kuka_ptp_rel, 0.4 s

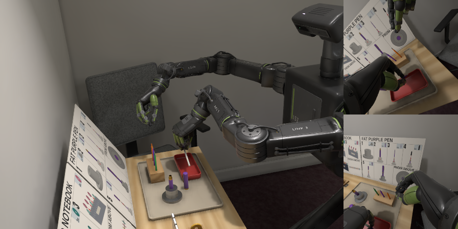R joints 94 64 -87 89 -74 47 -146, 575 -263 178, 1 62 -78, 100 -1 0, 1, tips 15 40 124, 24 56 125, 5 56 125, -10 43 56, -22 42 51. L joints 83 -12 -82 79 43 -95 87, 471 -183 86, 1 -4 -100, -100 0 -1, 0, tips 15 -37 124, 16 -54 125, 6 -45 63, -10 -42 56, -22 -42 51. Torso joints 299. Base. Camera 721 919 723, -17 -90 -41, -97 22 -7

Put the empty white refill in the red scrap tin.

R: GRIP(0.0)
L: PTP_REL {A1 0.95, A2 -0.75, A3 -2.21, A4 -1.50, A5 1.48, A6 0.86, A7 0.01}
